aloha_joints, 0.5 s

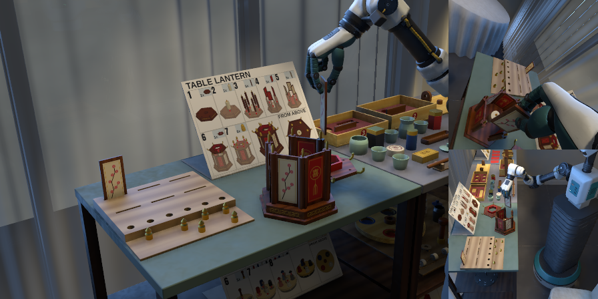R joints 29 42 121 60 -99 -1, 474 -308 307, 5 1 -100, 86 50 4, 1, tips 15 37 124, 24 54 125, 7 54 126, -10 41 60, -22 40 55. Torso joints 442. Base. Camera 103 832 611, 46 -81 -36, -88 -48 -5
[0.499, 0.729, 2.104, 1.047, -1.721, -0.012, 0.02, 0.015, 0.037, 0.124, 0.024, 0.054, 0.125, 0.007, 0.054, 0.126, -0.010, 0.041, 0.060, -0.022, 0.040, 0.055, 0.442, 0.000, 0.000, 0.000]

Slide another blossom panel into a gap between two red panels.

[0.466, 0.765, 2.109, 1.088, -1.674, -0.017, 0.00, 0.016, 0.043, 0.123, 0.023, 0.051, 0.125, 0.006, 0.050, 0.124, -0.010, 0.041, 0.060, -0.021, 0.040, 0.055, 0.442, 0.000, 0.000, 0.000]
